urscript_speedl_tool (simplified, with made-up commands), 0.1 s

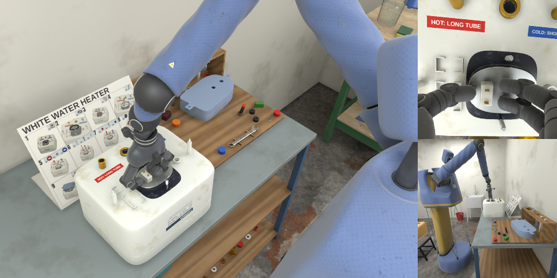R -121 889 741, -4 99 12, 68 -6 73, 32, tips 0 -28 159, 15 25 160, -15 27 160. Base. Camera 1113, 5 70 71, 100 -7 0

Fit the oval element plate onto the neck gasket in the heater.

speedl(in_tool([-0.019, 0.003, -0.077, 0.00, 0.00, 0.00]), a=5)
rq_move(202)
set_thumb([0.000, 0.000, 0.000])
set_index([0.000, 0.000, 0.000])
set_middle([0.000, 0.000, 0.000])
set_base([0.000, 0.000, 0.00])
